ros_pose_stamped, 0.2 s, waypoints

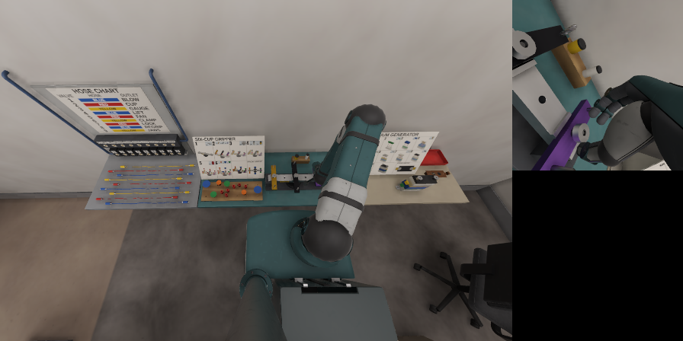R 474 -202 114, 2 -39 -92, 100 3 1, 37, tips 14 21 124, 24 73 125, 7 73 125. Head 0 62. Camera 4 173 1037, 47 0 -88, 0 -100 0
pose: {position: {x: 0.4739, y: -0.2017, z: 0.1136}, orientation: {x: 0.682, y: 0.704, z: -0.135, w: 0.147}}
gripper: {position: 0.0368}
thumb: {thumb_x: 0.0145, thumb_y: 0.0210, thumb_z: 0.1244}
index: {index_x: 0.0238, index_y: 0.0728, index_z: 0.1249}
middle: {middle_x: 0.0068, middle_y: 0.0728, middle_z: 0.1246}
head: {pan: 0.001, tilt: 1.083}

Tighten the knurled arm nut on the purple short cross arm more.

pose: {position: {x: 0.4740, y: -0.2061, z: 0.0937}, orientation: {x: 0.670, y: 0.712, z: -0.145, w: 0.155}}
thumb: {thumb_x: 0.0146, thumb_y: 0.0211, thumb_z: 0.1244}
index: {index_x: 0.0238, index_y: 0.0726, index_z: 0.1249}
middle: {middle_x: 0.0068, middle_y: 0.0735, middle_z: 0.1247}
